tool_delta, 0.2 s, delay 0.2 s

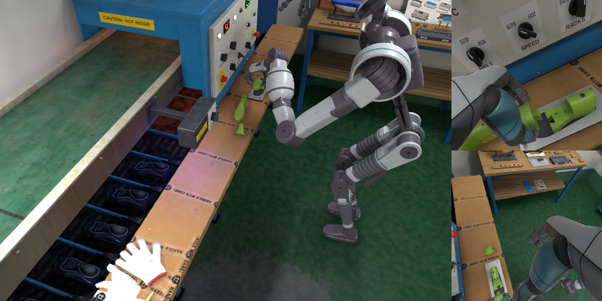R 343 783 1945, -44 90 2, 82 39 42, 119, tips 21 -14 152, 30 130 154, 6 130 155. L 180 1179 1888, 6 98 17, 94 0 -35, 49, tips 21 -22 153, 29 -91 155, 6 -91 154. Base. Camera 1274, 0 67 74, 100 0 0

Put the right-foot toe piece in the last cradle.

R499500500500500500500t500500500m500500500 L515501527500500500485t501488498i500509499m500503499 B500500500
